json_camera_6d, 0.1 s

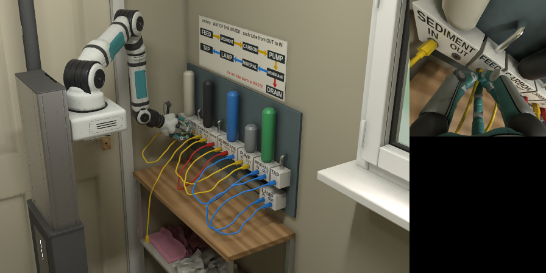R -75 -22 2558, 77 28 57, 34 59 -74, 7, tips 0 -9 146, 9 -2 144, 6 9 146, -7 12 146, -12 -4 145. Base. Camera 1956, -1 -93 -38
{"arm": {"position": [-0.075, -0.022, 2.558], "rotation": [0.542, -0.760, -0.357, 0.337, 0.586, -0.737], "gripper": 0.007, "thumb": [0.000, -0.009, 0.146], "index": [0.009, -0.002, 0.144], "middle": [0.006, 0.009, 0.146], "ring": [-0.007, 0.012, 0.146], "little": [-0.012, -0.004, 0.145]}, "base": [0.000, 0.000, 0.000]}

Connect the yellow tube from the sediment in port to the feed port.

{"arm": {"position": [-0.065, -0.024, 2.564], "rotation": [0.541, -0.759, -0.363, 0.334, 0.590, -0.735], "gripper": 0.034, "thumb": [0.000, 0.019, 0.122], "index": [-0.026, 0.009, 0.110], "middle": [-0.017, -0.023, 0.108], "ring": [0.016, -0.022, 0.109], "little": [0.026, 0.008, 0.110]}, "base": [0.000, 0.000, 0.000]}
